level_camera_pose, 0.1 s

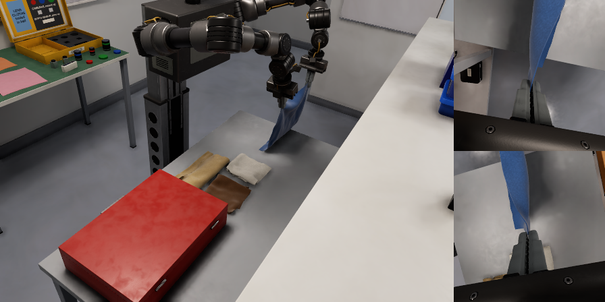R 267 675 1222, 19 94 28, 83 0 -56, 2. L 417 684 1444, -4 100 -5, -83 0 56, 2. Base. Camera 941, 4 60 80, 100 -7 0
R567669555519594528583500444002 L604671611496600495417500556002 B500500500

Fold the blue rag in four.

R571673552520594528583500444002 L609675608496600495417500556000
